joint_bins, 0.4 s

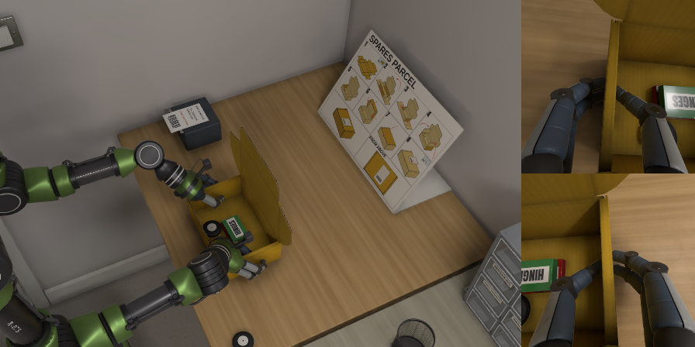R joints -5 -1 93 45 -57 66, 599 -115 790, 66 0 -75, 0 -100 0, 4, tips 0 -10 144, 12 12 146, -12 12 146. L joints -6 -1 93 45 -57 67, 599 113 789, 66 0 -75, 0 -100 0, 4, tips 0 11 145, 12 -10 146, -12 -10 147. Torso joints 616. Base. Camera 259 -829 2121, 28 56 -78, 90 -44 0

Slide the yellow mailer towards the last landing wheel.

128 128 127 128 128 128 0 128 128 128 128 128 128 128 128 128 128 128 127 128 128 128 0 128 128 128 128 128 128 128 129 128 128 86 130 123
